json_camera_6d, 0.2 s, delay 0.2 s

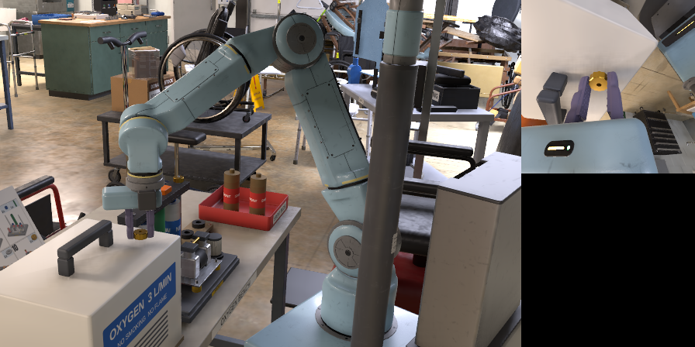R -215 108 1083, -3 95 32, 97 -5 24, 25. Base. Camera 735, 4 -95 -32
{"arm": {"position": [-0.215, 0.108, 1.083], "rotation": [-0.244, -0.320, 0.916, 0.969, -0.048, 0.241], "gripper": 0.025}, "base": [0.000, 0.000, 0.000]}

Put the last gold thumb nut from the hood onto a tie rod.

{"arm": {"position": [-0.231, 0.066, 1.168], "rotation": [-0.222, -0.314, 0.923, 0.975, -0.044, 0.220], "gripper": 0.021}, "base": [0.000, 0.000, 0.000]}
